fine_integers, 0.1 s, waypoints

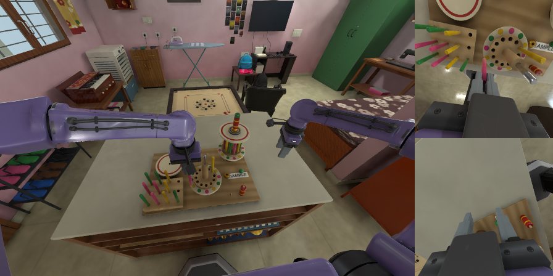R 487 -398 183, 0 0 -100, -94 34 0, 48. L 419 18 222, 0 0 -100, -2 -100 0, 11. Base. Camera 131 -12 661, 71 -10 -70, -14 -99 0
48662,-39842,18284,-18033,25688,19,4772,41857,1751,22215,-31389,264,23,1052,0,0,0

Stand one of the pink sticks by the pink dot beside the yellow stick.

48640,-39912,18203,-18118,25655,-65,4772,41468,-4570,23402,-31444,266,16,0,-29,0,-15
